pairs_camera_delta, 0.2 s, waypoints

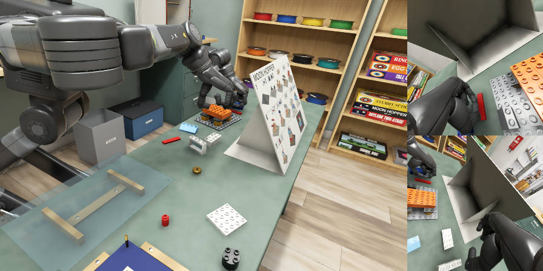R 38 -76 711, -7 87 48, 98 -2 19, 24, tips 17 19 106, 16 74 108, 6 43 74, -10 40 66, -22 39 59. L 144 -124 1049, -8 87 48, -91 -26 32, 0, tips 17 -39 106, 19 -51 107, 7 -44 69, -10 -41 60, -22 -40 55. Base. Camera 1173, 8 -87 -49

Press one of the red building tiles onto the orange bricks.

R: position x=+0 y=+0 z=+0 grip=-1 thumb thumb_x=+0 thumb_y=+0 thumb_z=+0 index index_x=+0 index_y=+0 index_z=+0 middle middle_x=+0 middle_y=+0 middle_z=-1 ring ring_x=+0 ring_y=+0 ring_z=+0 little little_x=+1 little_y=+0 little_z=-1 | L: position x=-1 y=+15 z=+8 rotation rx=+0.1 ry=+0.0 rz=+0.0 thumb thumb_x=+0 thumb_y=-2 thumb_z=+0 index index_x=+0 index_y=+1 index_z=-1 middle middle_x=+0 middle_y=+0 middle_z=+1 ring ring_x=+0 ring_y=+0 ring_z=+0 little little_x=+0 little_y=+0 little_z=+0
